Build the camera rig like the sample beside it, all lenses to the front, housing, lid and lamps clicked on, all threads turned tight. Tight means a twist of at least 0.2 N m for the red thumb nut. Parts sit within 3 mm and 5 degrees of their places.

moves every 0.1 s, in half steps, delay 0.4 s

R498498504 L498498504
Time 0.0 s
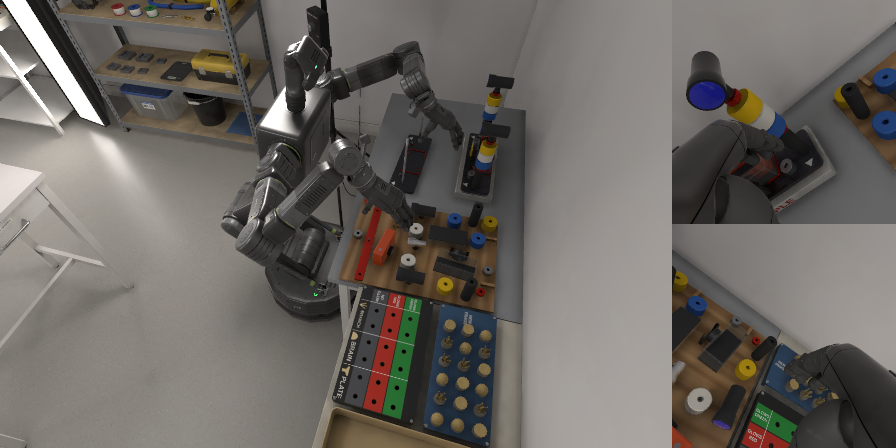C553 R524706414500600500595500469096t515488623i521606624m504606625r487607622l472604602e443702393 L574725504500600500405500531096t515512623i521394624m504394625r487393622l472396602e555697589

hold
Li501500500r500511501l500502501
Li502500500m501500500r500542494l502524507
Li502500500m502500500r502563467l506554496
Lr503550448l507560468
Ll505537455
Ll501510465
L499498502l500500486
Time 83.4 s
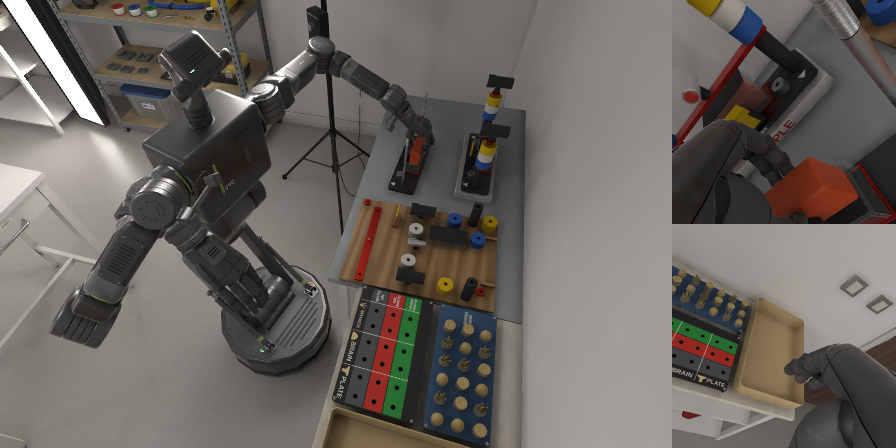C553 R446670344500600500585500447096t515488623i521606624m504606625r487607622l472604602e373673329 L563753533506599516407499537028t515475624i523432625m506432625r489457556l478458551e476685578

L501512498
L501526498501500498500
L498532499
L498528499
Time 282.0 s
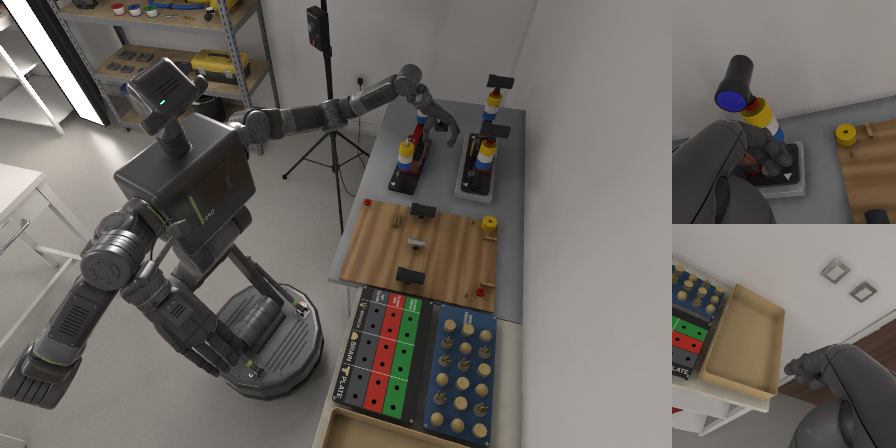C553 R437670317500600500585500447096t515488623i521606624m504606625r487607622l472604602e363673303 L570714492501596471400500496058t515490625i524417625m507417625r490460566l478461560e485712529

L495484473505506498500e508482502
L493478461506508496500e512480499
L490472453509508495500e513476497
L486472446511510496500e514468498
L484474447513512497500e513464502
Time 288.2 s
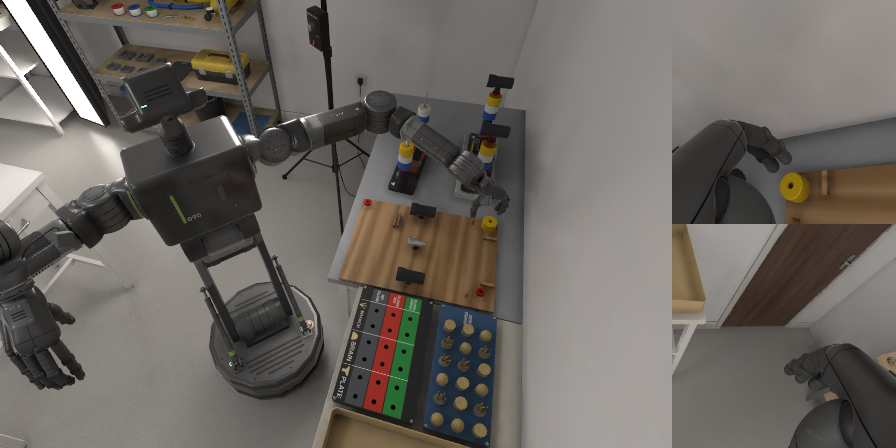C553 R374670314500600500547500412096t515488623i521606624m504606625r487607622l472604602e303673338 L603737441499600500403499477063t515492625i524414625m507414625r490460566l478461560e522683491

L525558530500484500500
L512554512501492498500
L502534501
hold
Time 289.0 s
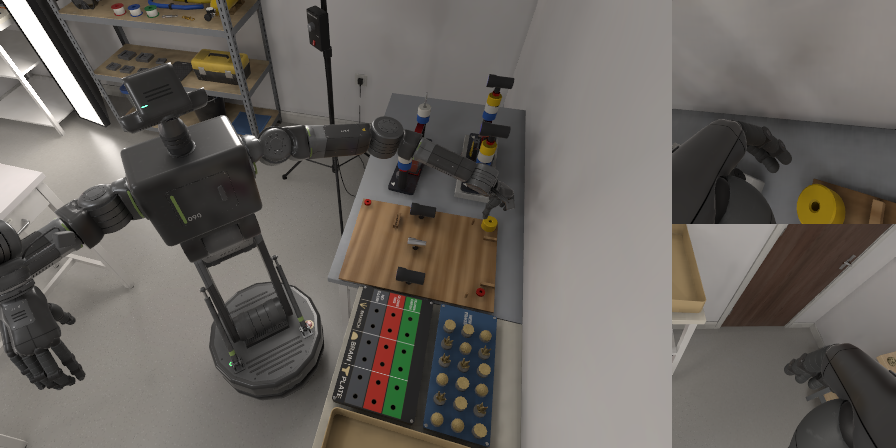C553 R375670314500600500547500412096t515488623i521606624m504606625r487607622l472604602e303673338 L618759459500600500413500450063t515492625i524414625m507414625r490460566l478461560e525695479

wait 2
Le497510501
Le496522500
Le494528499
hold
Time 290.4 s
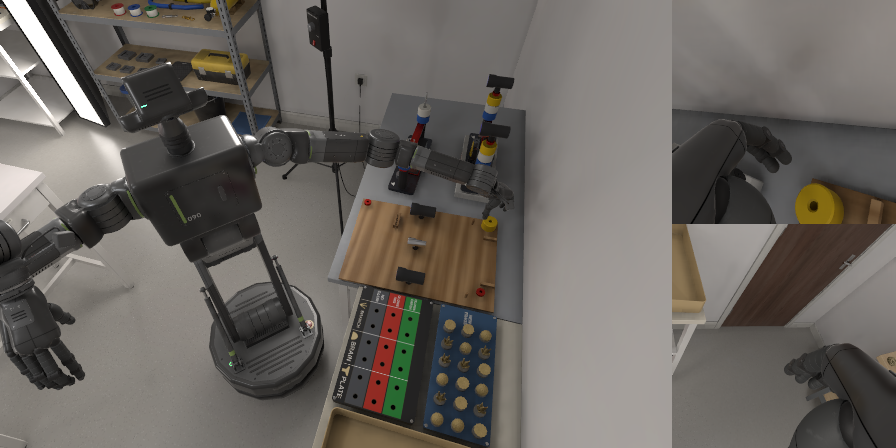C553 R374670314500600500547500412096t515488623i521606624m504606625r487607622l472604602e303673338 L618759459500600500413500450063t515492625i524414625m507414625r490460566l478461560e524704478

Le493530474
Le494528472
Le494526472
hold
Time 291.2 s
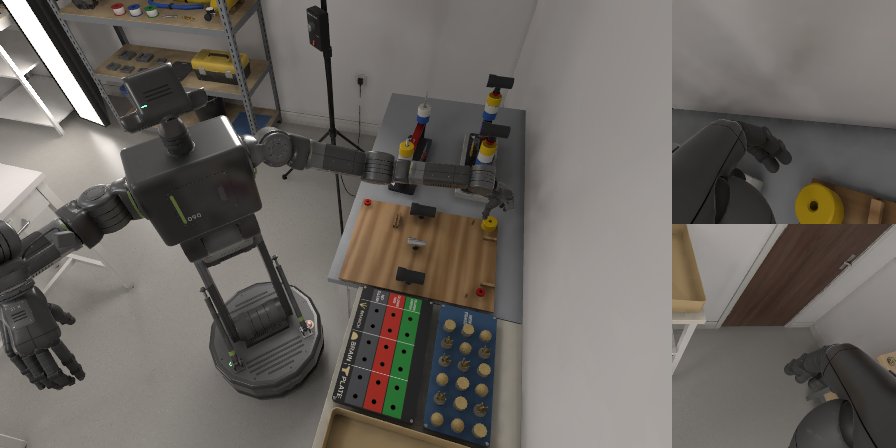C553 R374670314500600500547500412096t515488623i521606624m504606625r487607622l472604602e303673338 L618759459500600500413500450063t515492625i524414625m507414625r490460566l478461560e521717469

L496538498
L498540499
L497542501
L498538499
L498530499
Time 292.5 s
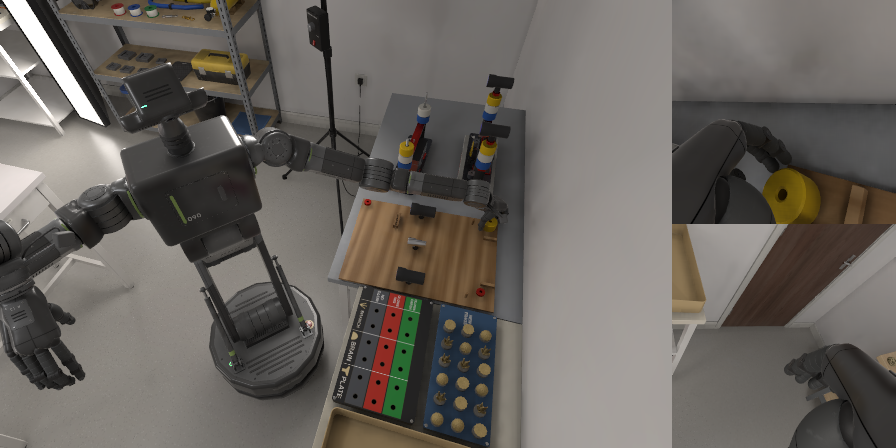C553 R374670314500600500547500412096t515488623i521606624m504606625r487607622l472604602e303673338 L618774458500600500413500450063t515492625i524414625m507414625r490460566l478461560e520720465

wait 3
Lt500495500i500505500m500505500
hold
Lt500495500i500505500m500505500
L498498499t500496500i500505500m500505500
Lt500496500i500505500m500505500
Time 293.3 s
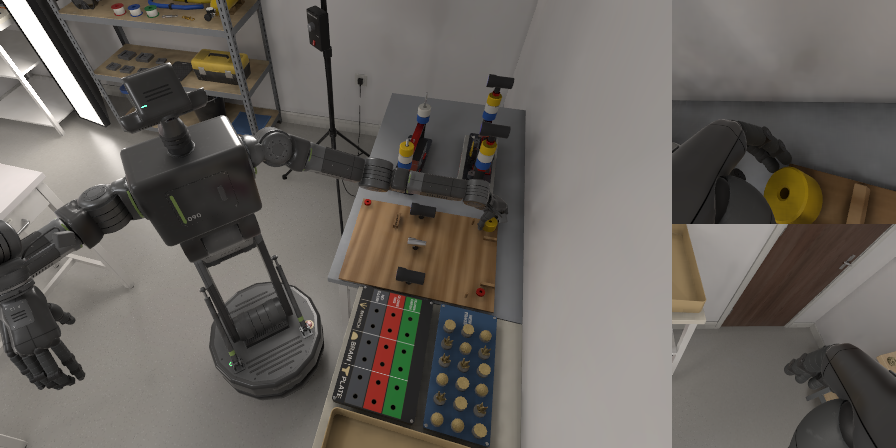C553 R374670314500600500547500412096t515488623i521606624m504606625r487607622l472604602e303673338 L618774459500600500413500450063t515492625i524414625m507414625r490460566l478461560e519720466

Lt500496500i500505500m500505500
Lt500496500i500505500m500505500
Lt500496500i500505500m500505500
Lt500501500i499500500m500505500
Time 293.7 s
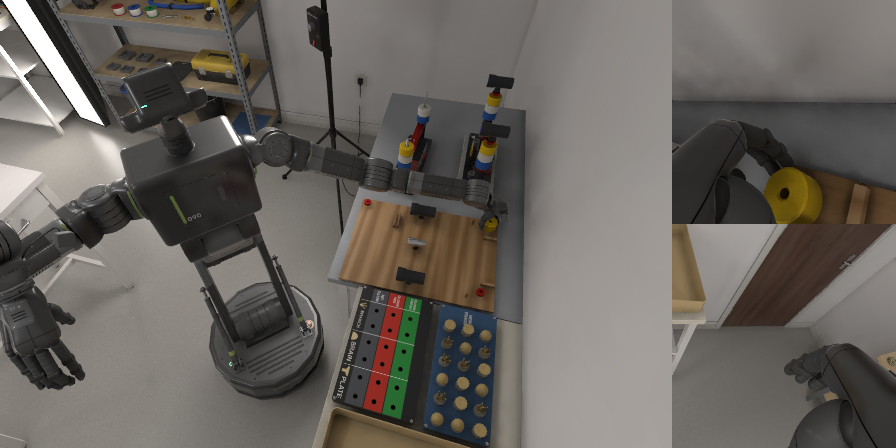C553 R374670314500600500547500412096t515488623i521606624m504606625r487607622l472604602e303673338 L618774459500600500413500450052t515487625i524420625m507420625r490460566l478461560e519720466

Lt500499500i500501500m500501500
Lt501489498i499505499m500504499r500500499l501500499
Lt501478495i499510498m499508497r500500497l501500497
Lt502472493i499513497m499511496
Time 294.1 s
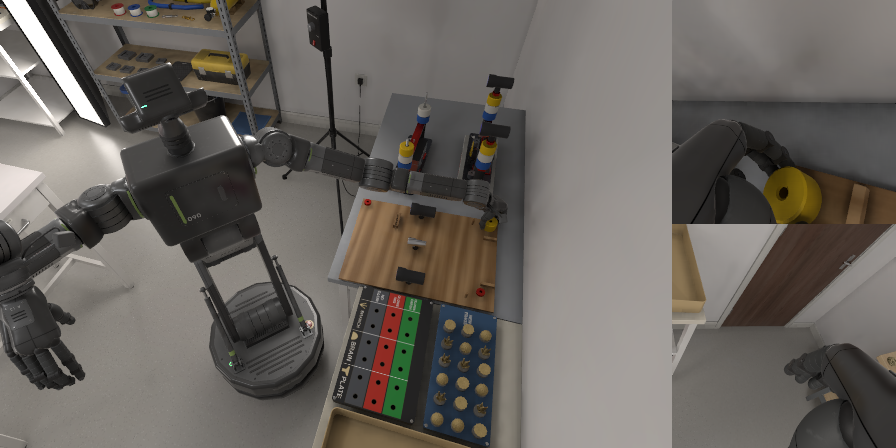C553 R374670314500600500547500412096t515488623i521606624m504606625r487607622l472604602e303673338 L618774459500600500413500450043t515484625i524426626m507426625r490460566l478461560e519720466

Lt502475494m500512496r500500497l501500497
Lt502474494i498515497m500513496r500500497l501500498
Ll500500498
Lr500500497l500500498
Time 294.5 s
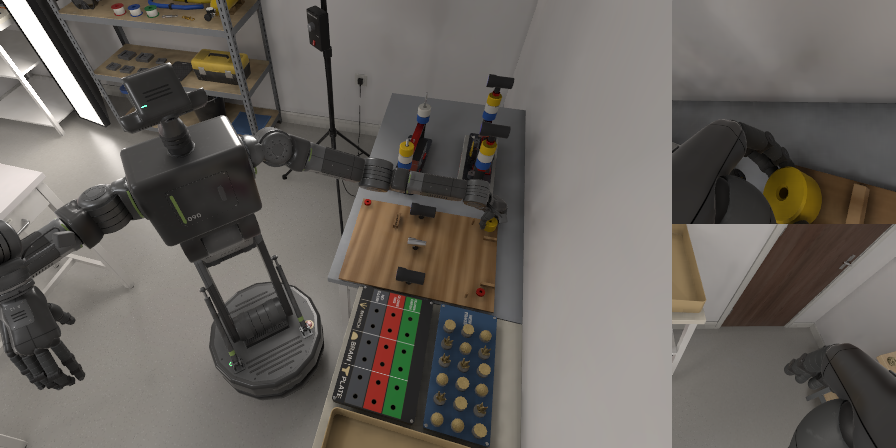C553 R374670314500600500547500412096t515488623i521606624m504606625r487607622l472604602e303673338 L618774459500600500413500450040t515482624i524426625m506427625r490460565l479461559e519720466

hold
Li499514497r500500497l500499498
hold
hold
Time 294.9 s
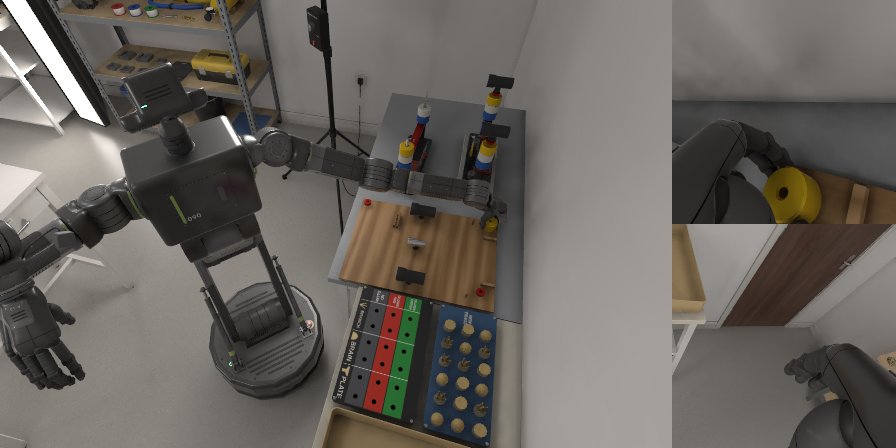C553 R374670314500600500547500412096t515488623i521606624m504606625r487607622l472604602e303673338 L618774459500600500413500450039t515482624i524427625m506428625r491460561l479461555e519720466

Lr499499499l500499498
L498484499
L498462499
L500432500r500498499l500499499
L499406502
L496388503
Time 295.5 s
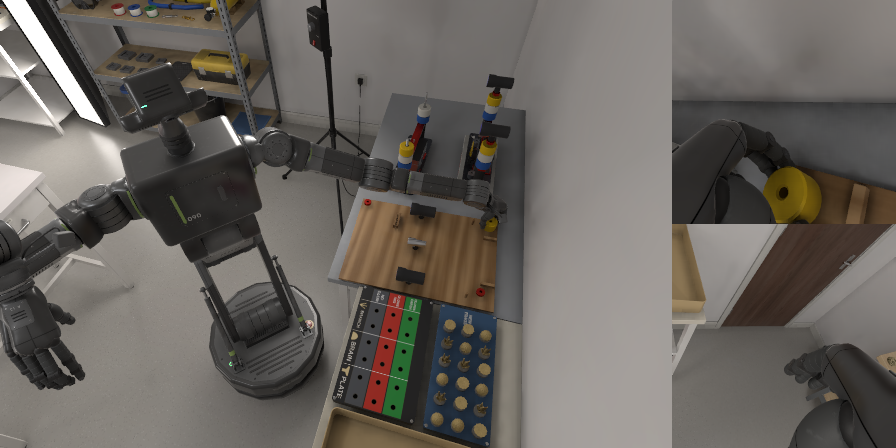C553 R374670314500600500547500412096t515488623i521606624m504606625r487607622l472604602e303673338 L618774459500600500413500450039t515482624i524427625m506428625r490460557l479459552e519720466

L495382506
L492384512500498500500
L490382520500496500500
L487388527499496502500
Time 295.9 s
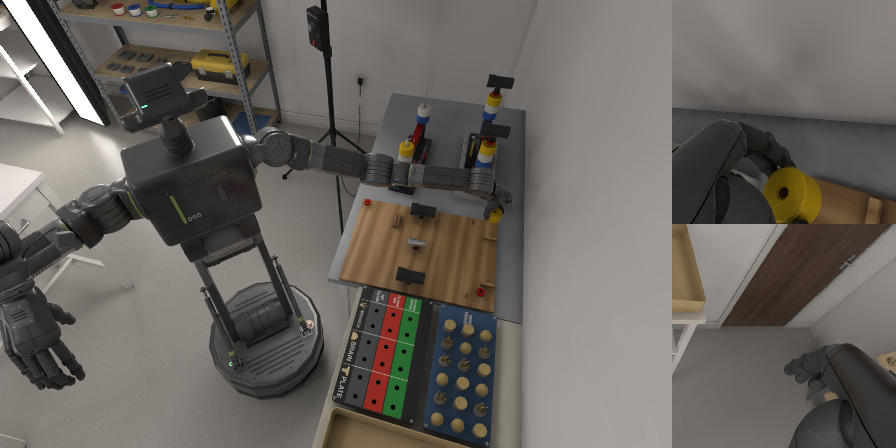C553 R375670314500600500547500412096t515488623i521606624m504606625r487607622l472604602e303673338 L618759459500600500413500450039t515482624i524427625m506428625r490458556l478458551e520718469

L482388536499494502500
L480392541500492500500
L478394545500492500500
L479394547500492500500
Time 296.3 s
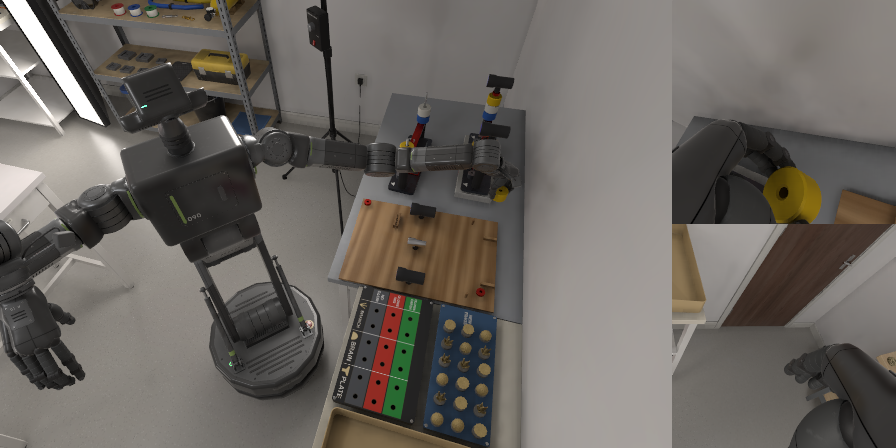C553 R374670314500600500547500412096t515488623i521606624m504606625r487607622l472604602e303673338 L617735462500600500414501448039t515482624i524427625m506428625r490458556l478458551e523711472

L479394547500494500500
L478396549502494501500
L477396551502492501500
L473404558500490500500
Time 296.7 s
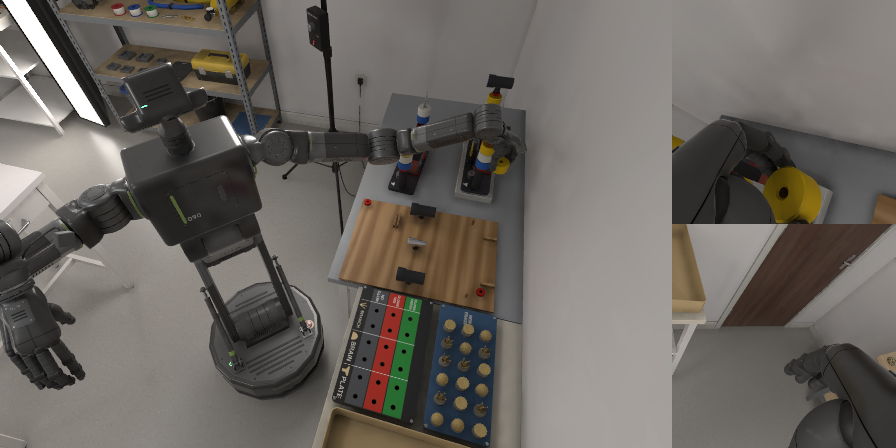C553 R374670314500600500547500412096t515488623i521606624m504606625r487607622l472604602e303673338 L613713471500600500417500444039t515482624i524427625m506428625r490458556l478458551e525702477

L469418567500488500500
L465436581500486500500
L462458586500486500500
Re498500499 L462474586500486500500e490500529
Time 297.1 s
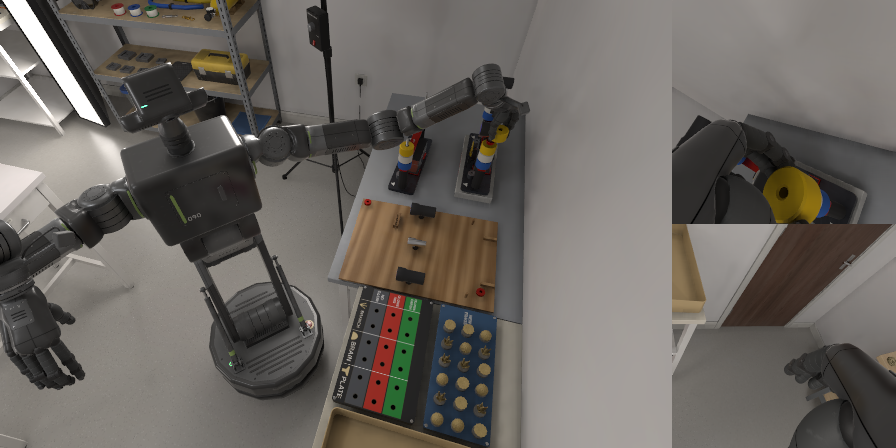C553 R374670314500600500547500412096t515488623i521606624m504606625r487607622l472604602e303673338 L609692482500600500420500439039t515482624i524427625m506428625r490458556l478458551e526690481

L463484584500486500500e497516501
Re504502497 L463496584500486500500e502524492
L460500590502486501500
L458498598502484501500
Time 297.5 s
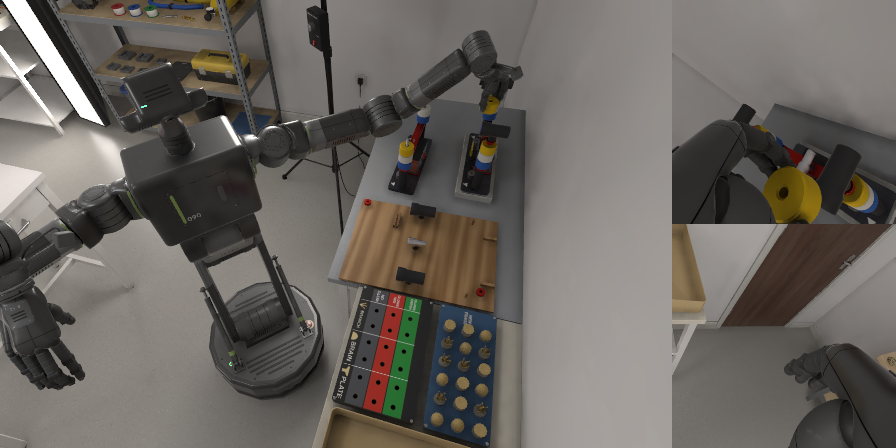C553 R374670314500600500547500412096t515488623i521606624m504606625r487607622l472604602e303673337 L602680499500600500427500432039t515482624i524427625m506428625r490458556l478458551e524682487

L458502599502484501500
L457506601502482501500
L458516599502482501500
L458524598502484501500
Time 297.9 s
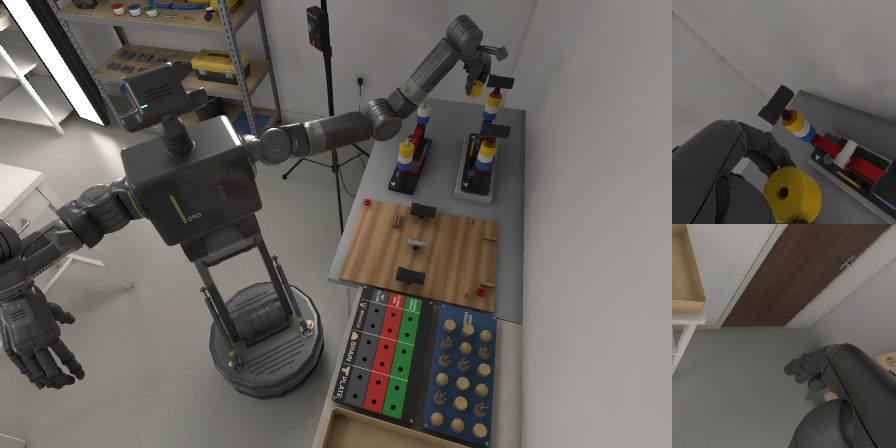C553 R374669314500600500547500412096t515488623i521606624m504606625r487607622l472604602e304673337 L594679518500600500434500425039t515482624i524427625m506428625r490458556l478458551e524686488

L462540591504486502500
L464552587504486502500
L464564582502486501500
L465568579503486499500
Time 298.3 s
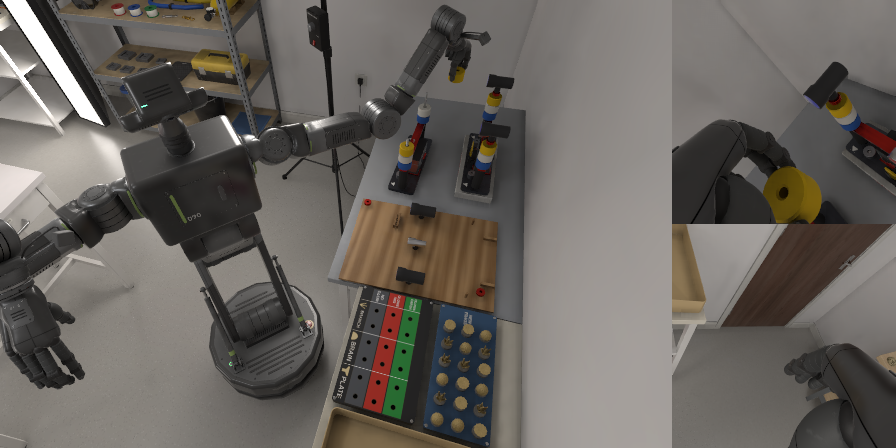C553 R374670314500600500547500412096t515488623i521606624m504606625r487607622l472604602e304673337 L585682540500600499444499417039t515482624i524427625m506428625r490458556l478458551e523686489

L468572573503486499500
L473574565504488502500
L481568544504492502500
L490558520
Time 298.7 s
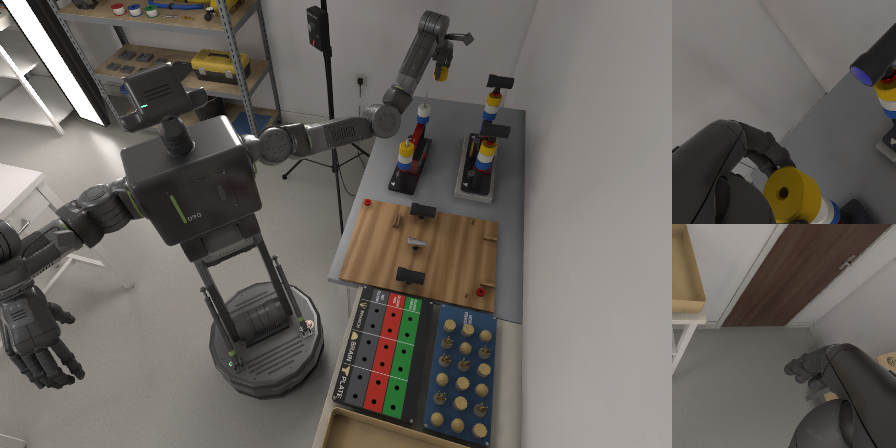C553 R374670314500600500547500412096t515488623i521606624m504606625r487607622l472604602e304673337 L577693559500600499452499412039t515482624i524427625m506428625r490458556l478458551e523688489

L497534505502498501500
L499512497
hold
hold
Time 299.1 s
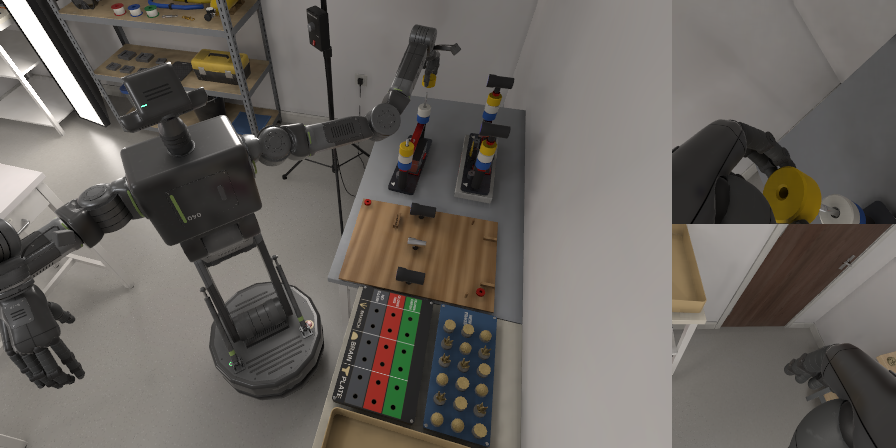C553 R374669314500600500547500412096t515488623i521606624m504606625r487607622l472604602e304673337 L572708571500600500459500409039t515482624i524427625m506428625r490458556l478458551e523689488

hold
hold
L502498496
L503496495
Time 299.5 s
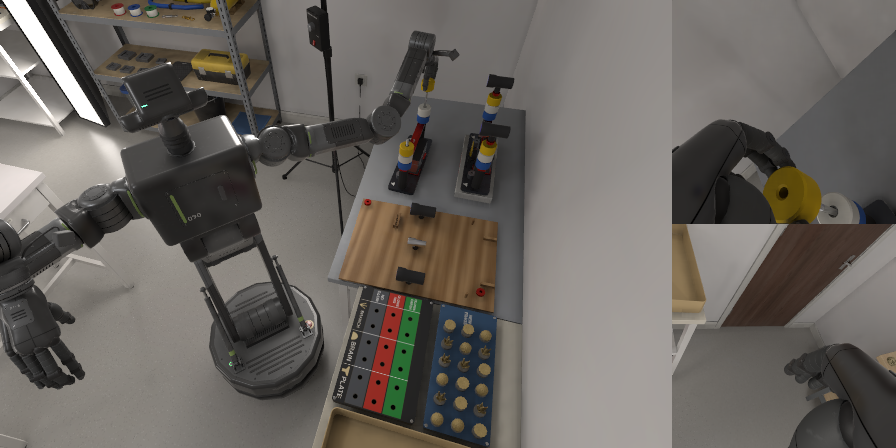C553 R374670314500600500547500412096t515488623i521606624m504606625r487607622l472604602e304673337 L572711571500600500459500409039t515482624i524427625m506428625r490458556l478458551e524691487

hold
Li497515496m500512496r500499499
hold
hold
L497506496499500497500
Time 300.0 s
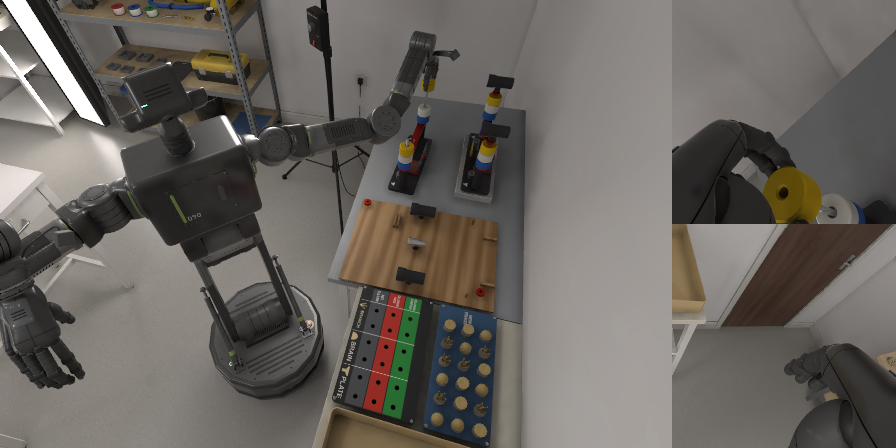C553 R374669314500600500547500412096t515488623i521606624m504606625r487607622l472604602e304673337 L572711571500600500459500409039t515482624i524427625m506428625r490458556l478458551e524690487

L496516494
L496518494499500497500
L497514496
L499514497
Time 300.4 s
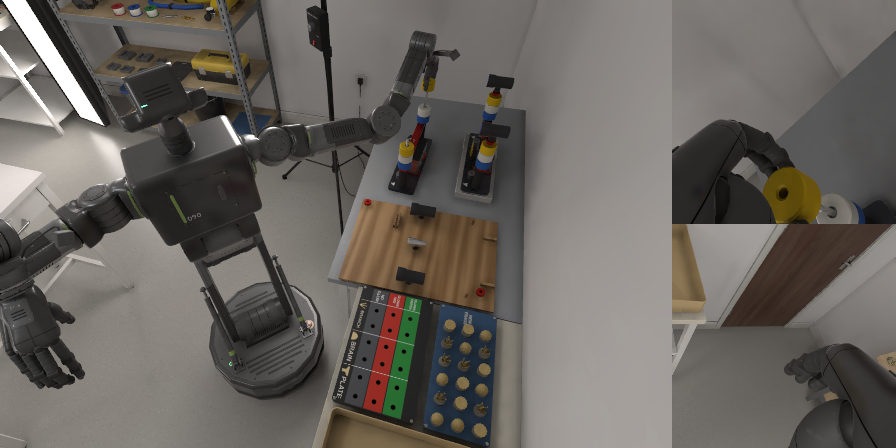C553 R374669314500600500547500412096t515488623i521606624m504606625r487607622l472604602e304673337 L572711571500600500459500409039t515482624i523427625m506428625r490457555l478458550e524690487

L500512496
L499506497
hold
hold
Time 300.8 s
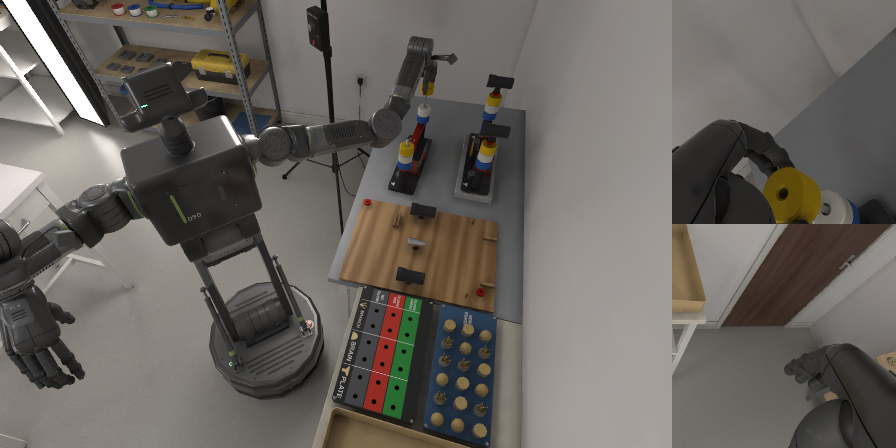C553 R374670314500600500547500412096t515488623i521606624m504606625r487607622l472604602e304673337 L572715571502600499459500409039t515482624i523427625m506428625r490457555l478458550e524692485

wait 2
L499512497
L500526496
L500532496
L500528496t501473493
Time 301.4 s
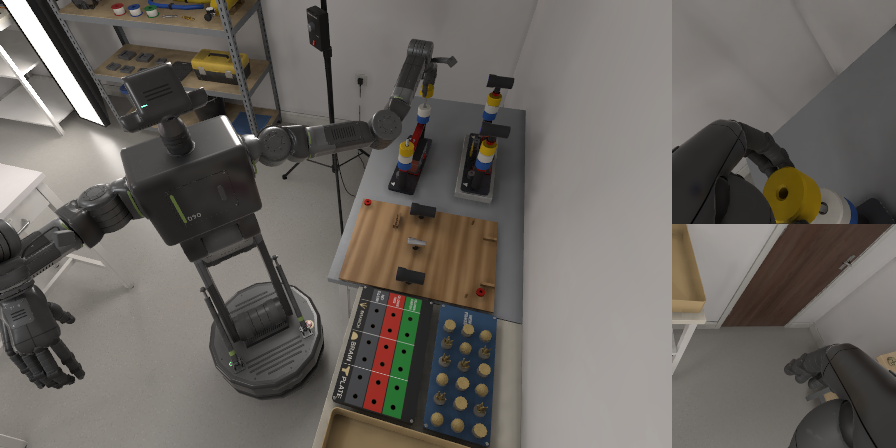C553 R374669314500600500547500412096t515488623i521606624m504606625r487607622l472604602e304673337 L572717571502600499459500409039t515482624i523427625m506428625r490457555l478458550e524693485

L500516496
L499504497
hold
hold
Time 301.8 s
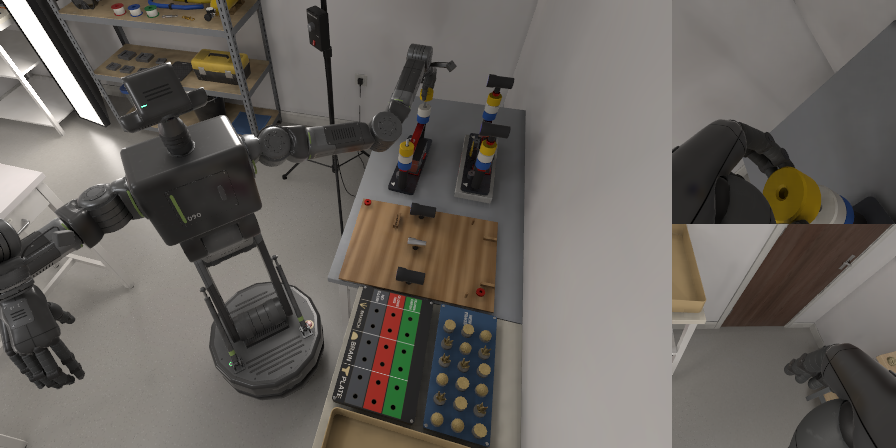C553 R374670314500600500547500412096t515488623i521606624m504606625r487607622l472604602e304673337 L572722571502600499459500409039t515482624i523427625m506428625r490457555l478458550e524694483

hold
hold
L499514497
L499530497
L500530496
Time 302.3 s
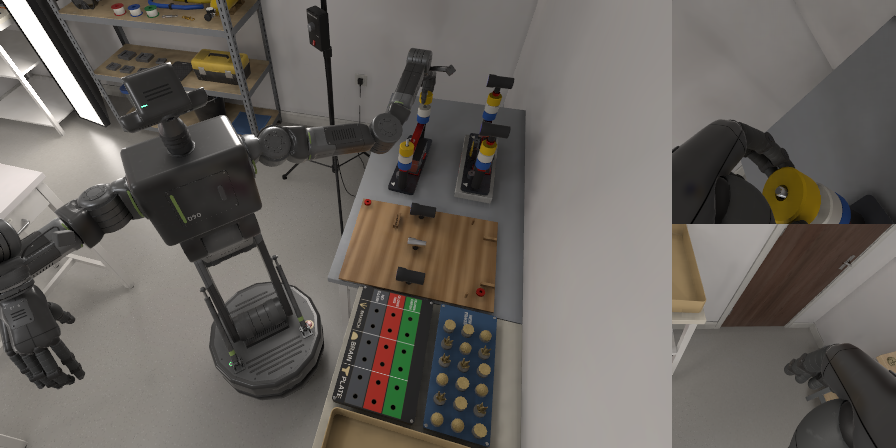C553 R374670314500600500547500412096t515488623i521606624m504606625r487607622l472604602e304673337 L572724571502600499459500409039t514482624i523427625m506428625r490457555l478458550e525695483

L497520496t501480496i499511498m500509498e498512495
L497508496t500493499i500504499m500503499e498510499
Lt500501500i500499500m500499500
Lt500501500m500499500
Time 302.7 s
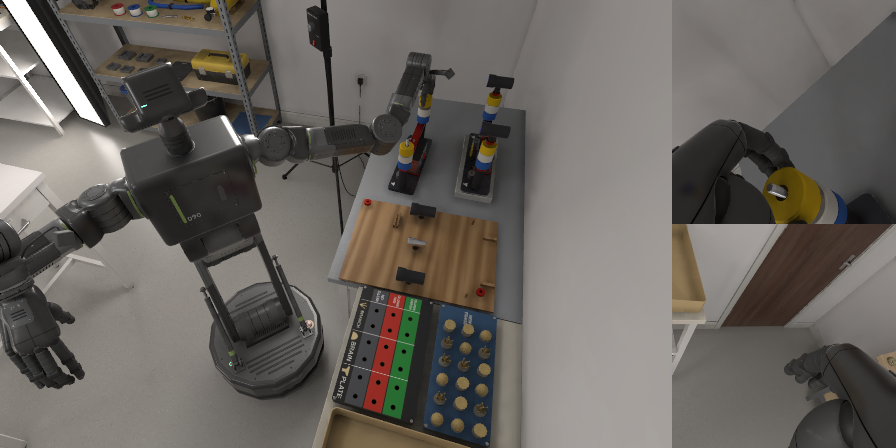C553 R374670314500600500547500412096t515488623i521606624m504606625r487607622l472604602e304673337 L572729571502600499459500409039t514482624i523427625m506428625r490457555l478458550e525696482

L500496496t500502500i499498500m500498500
Lt500502500i499498500m500498500
Lt500505500i500495500m500494500r500501501l500501501
L499496497t501506500i501492500m500492500r500501502l501503503
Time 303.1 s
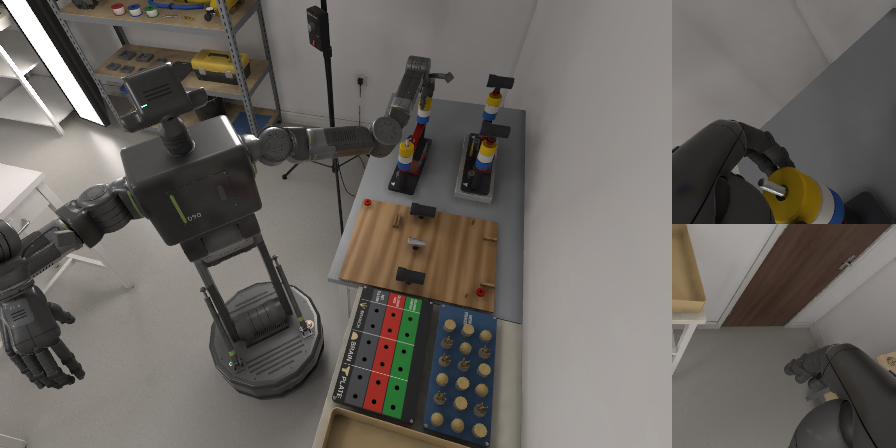C553 R374670314500600500547500412096t515488623i521606624m504606625r487607622l472604602e304673337 L572731571502600500459500409042t514483624i523426625m506426625r490457555l478458550e524697481

Li501494500r500501505l500501504
Lt501502500r500501504l501502504
Lr500501507l500501505
hold
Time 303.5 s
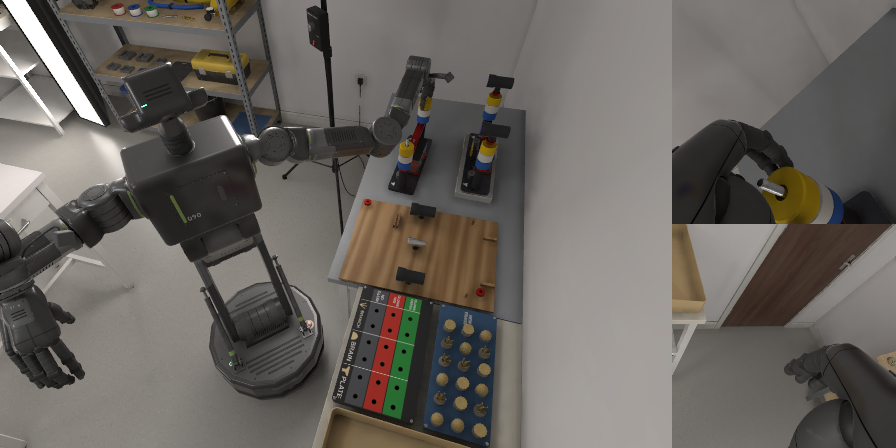C553 R374670314500600500547500412096t515488623i521606624m504606625r487607622l472604602e304673337 L572731570502600499459500409050t514487624i523422625m506422625r490458556l478459551e524697481

Lr500501504l500499503e504484496
Ll501500502e507472490
Le507470490
Le506470492
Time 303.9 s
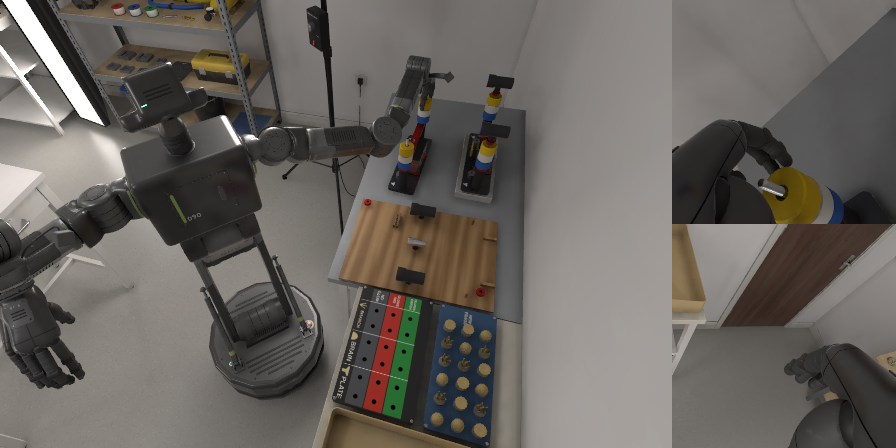C553 R374670314500600500547500412096t515488623i521606624m504606625r487607622l472604602e304673337 L572731571502600499459500409058t515490624i524417625m506417625r490459563l478461557e524697481

Le504474496
Le503476495
Le504472497
Le504470497
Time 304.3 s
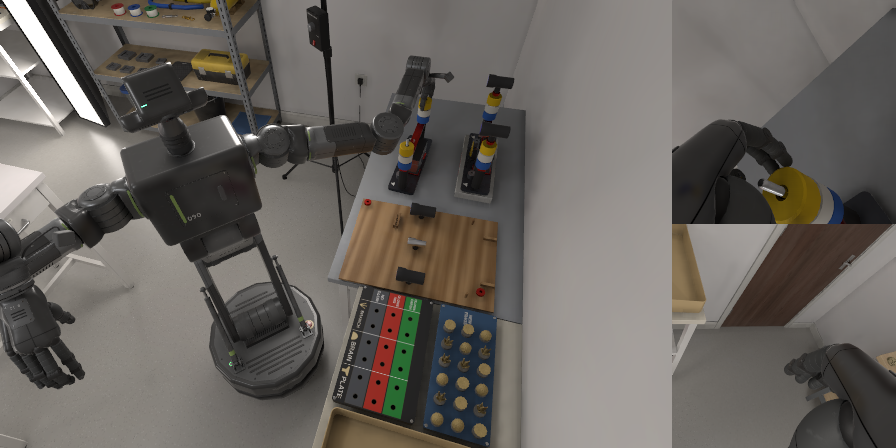C553 R374670314500600500547500412096t515488623i521606624m504606625r487607622l472604602e304673337 L572731571502600499459500409058t515490624i524417625m506417625r491460566l479461559e526693480

Le502470496
Le502472496
Le502476501
Re500500500 Le499476502
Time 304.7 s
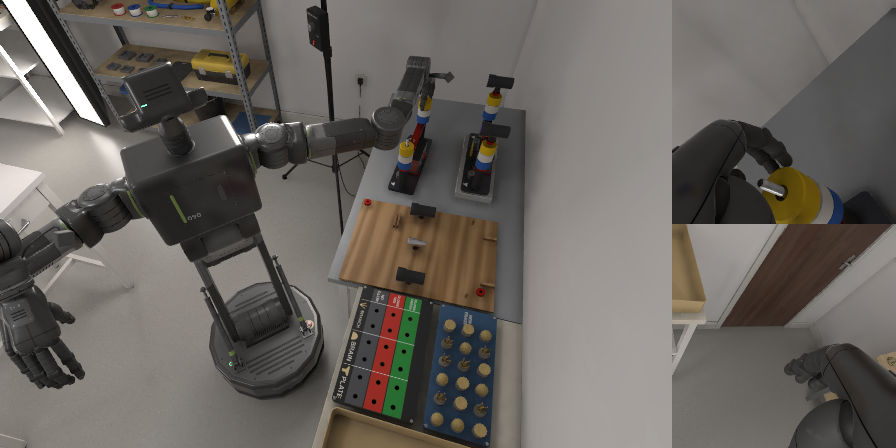C553 R374670314500600500547500412096t515488623i521606624m504606625r487607622l472604602e304673337 L572731571502600499459500409058t515490624i524417625m506417625r491460566l479461559e526687479

Le497472501
Le498474504
Le497472505
Le496474503
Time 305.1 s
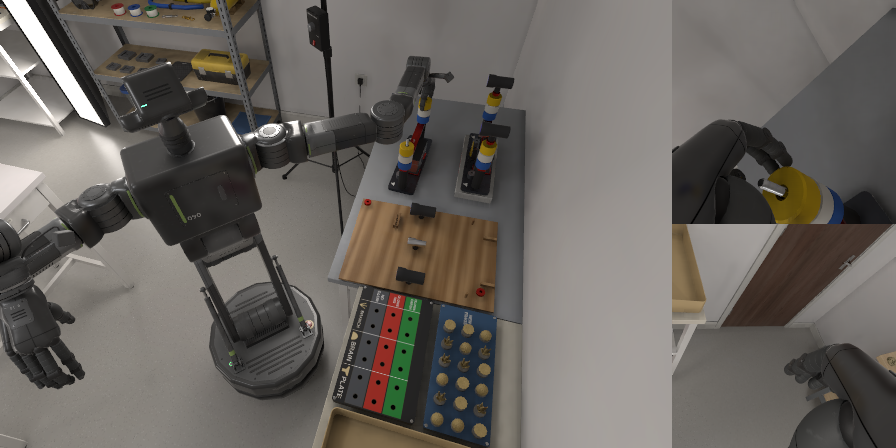C553 R374669314500600500547500412096t515488623i521606624m504606625r487607622l472604602e304673337 L572731571502600499459500409058t515490624i524417625m506417625r491460566l479461559e527681479

Le496472504
hold
hold
hold
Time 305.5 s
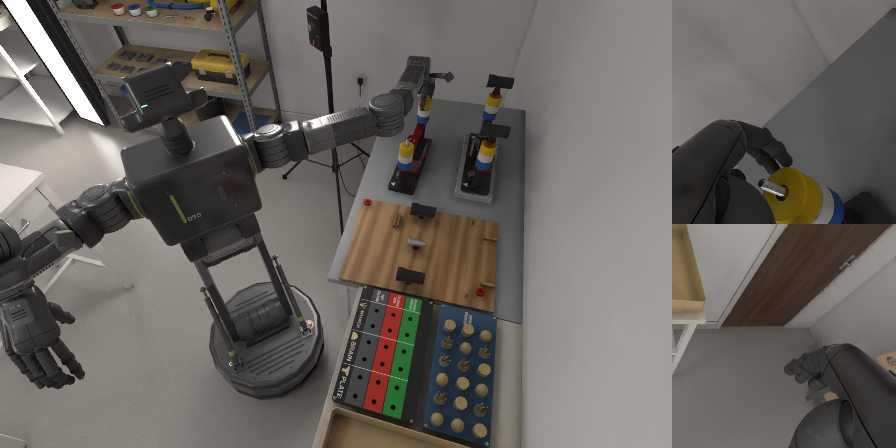C553 R374670314500600500547500412096t515488623i521606624m504606625r487607622l472604602e304673337 L572731571502600499459500409058t515490624i524417625m506417625r491460566l479461559e526676479

hold
L500474496
L500450496t500497500i500503500m500503500
L499426493t500495500i500505500m500505500e500484496
L500416487500502500500t500495500i500505500m500505500e498476490
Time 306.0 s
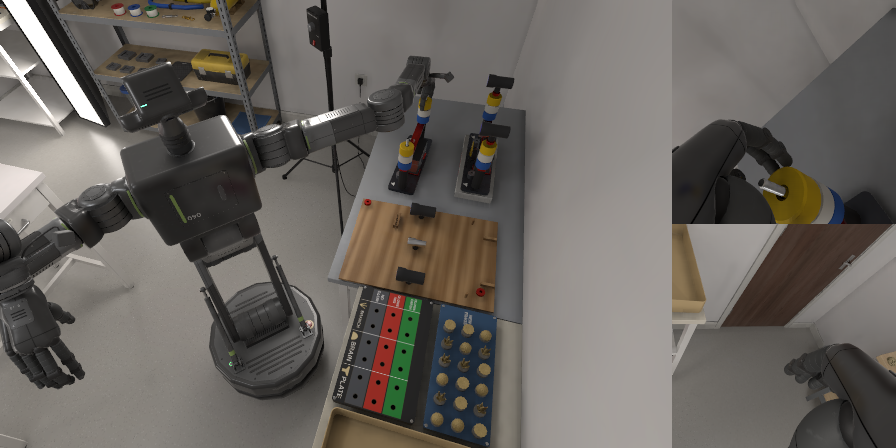C553 R374670314500600500547500412096t515488623i521606624m504606625r487607622l472604602e304673337 L572731571502600499459500409058t515490624i524417625m506417625r491460566l479461559e526672480

L503428466500506500500t500495500i500505500m500505500e503476472
L507450445500512500500t500496500e504474451
L510478420500516500500e505466431
L513502402500520500500t500489498i500506499m500506498r500499498l500499498
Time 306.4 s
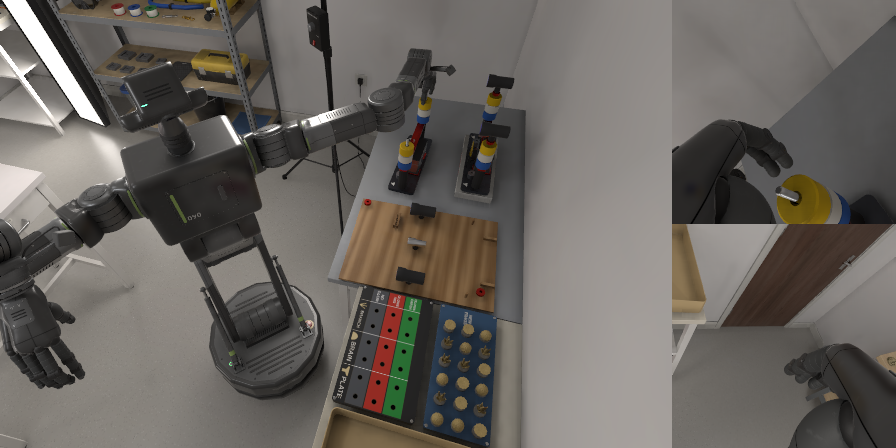C553 R374670314500600500547500412096t515488623i521606624m504606625r487607622l472604602e304673337 L572722570502600500459500409053t515488624i524420625m506420625r491460566l479461559e526670479

L514516395500520500500t500498500i500501500m500501500r499500500l500499500
L515522393500520500500t500501500i500499500m500499500l500500501
L513524397502520501500
L513524397499522502500r500500501
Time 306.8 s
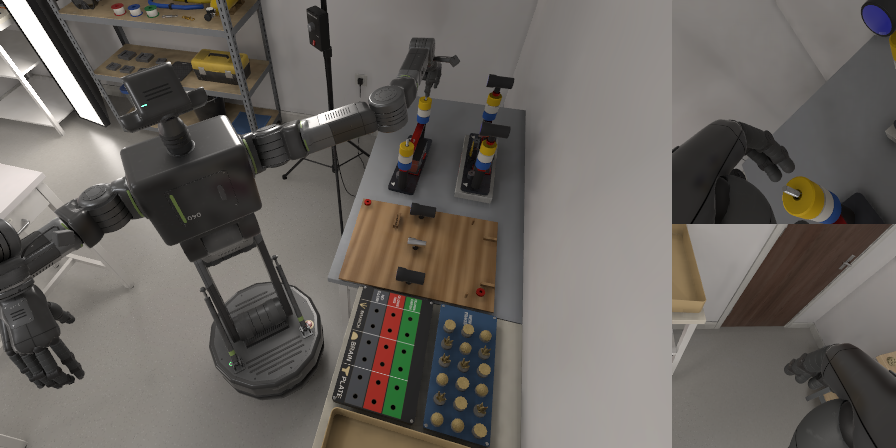C553 R374669314500600500547500412096t515488623i521606624m504606625r487607622l472604602e304673337 L574712560502600499453500412043t515483624i524424625m506424625r491460566l479461559e527664469

L510522398499522502500e484480432
L513522397500522500500e482482433
L513522397500520500500e480486437
L513524397500520500500e479490438
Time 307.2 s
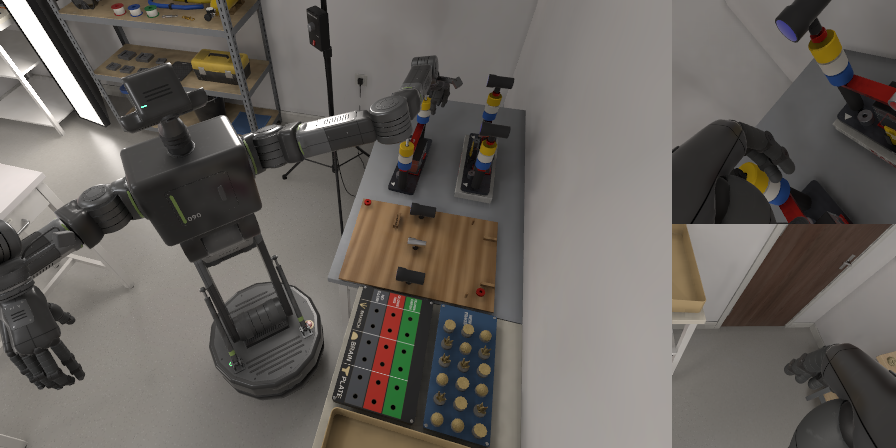C553 R374670314500600500547500412096t515488623i521606624m504606625r487607622l472604602e304673337 L577716538502600500440501420040t515481624i524425625m506425625r490460566l479461560e526659451

L513524397499520502500e479494443
L512522399500520500500
L512524399500522500500
L512522399500522500500
